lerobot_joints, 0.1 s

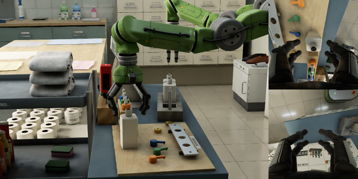R joints 34 -13 69 52 128 138 3, 432 -435 171, 0 0 -100, 0 100 0, 30, tips 18 -23 147, 18 23 147, -18 23 147, -18 -23 147. L joints 9 8 51 40 137 124 -38, 569 276 134, 0 0 -100, 97 25 0, 71, tips 18 44 146, 18 -44 146, -18 -44 146, -18 44 146. Torso joints 786. Base. Camera 433 1471 519, 9 -96 -26, -100 -9 -1
{"right_j1.pos": 34.2, "right_j2.pos": -13.4, "right_j3.pos": 69.4, "right_j4.pos": 51.9, "right_j5.pos": 127.7, "right_j6.pos": 137.8, "right_j7.pos": 3.5, "right_grip.pos": 24, "right_thumb_x.pos": 18.4, "right_thumb_y.pos": -22.8, "right_thumb_z.pos": 146.5, "right_index_x.pos": 18.4, "right_index_y.pos": 22.9, "right_index_z.pos": 146.7, "right_middle_x.pos": -18.4, "right_middle_y.pos": 22.9, "right_middle_z.pos": 146.7, "right_ring_x.pos": -18.4, "right_ring_y.pos": -22.9, "right_ring_z.pos": 146.7, "left_j1.pos": 9.2, "left_j2.pos": 8.2, "left_j3.pos": 51.2, "left_j4.pos": 40.3, "left_j5.pos": 136.8, "left_j6.pos": 124.0, "left_j7.pos": -37.9, "left_grip.pos": 57, "left_thumb_x.pos": 18.4, "left_thumb_y.pos": 43.7, "left_thumb_z.pos": 146.1, "left_index_x.pos": 18.4, "left_index_y.pos": -43.7, "left_index_z.pos": 146.2, "left_middle_x.pos": -18.4, "left_middle_y.pos": -43.8, "left_middle_z.pos": 146.3, "left_ring_x.pos": -18.4, "left_ring_y.pos": 44.1, "left_ring_z.pos": 146.0, "t1.pos": 785.5, "forward.pos": 0.0, "left.pos": 0.0, "turn_left.pos": 0.0}

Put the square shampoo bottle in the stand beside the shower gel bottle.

{"right_j1.pos": 34.2, "right_j2.pos": -13.4, "right_j3.pos": 69.4, "right_j4.pos": 51.9, "right_j5.pos": 127.7, "right_j6.pos": 137.8, "right_j7.pos": 3.5, "right_grip.pos": 24, "right_thumb_x.pos": 18.4, "right_thumb_y.pos": -23.4, "right_thumb_z.pos": 147.1, "right_index_x.pos": 18.4, "right_index_y.pos": 23.4, "right_index_z.pos": 146.8, "right_middle_x.pos": -18.4, "right_middle_y.pos": 23.4, "right_middle_z.pos": 146.8, "right_ring_x.pos": -18.4, "right_ring_y.pos": -23.4, "right_ring_z.pos": 146.8, "left_j1.pos": 9.2, "left_j2.pos": 8.8, "left_j3.pos": 47.7, "left_j4.pos": 40.8, "left_j5.pos": 139.2, "left_j6.pos": 120.0, "left_j7.pos": -35.5, "left_grip.pos": 57, "left_thumb_x.pos": 18.4, "left_thumb_y.pos": 44.4, "left_thumb_z.pos": 146.1, "left_index_x.pos": 18.4, "left_index_y.pos": -44.0, "left_index_z.pos": 146.3, "left_middle_x.pos": -18.4, "left_middle_y.pos": -44.6, "left_middle_z.pos": 146.2, "left_ring_x.pos": -18.4, "left_ring_y.pos": 44.3, "left_ring_z.pos": 146.1, "t1.pos": 785.6, "forward.pos": 0.0, "left.pos": 0.0, "turn_left.pos": 0.0}
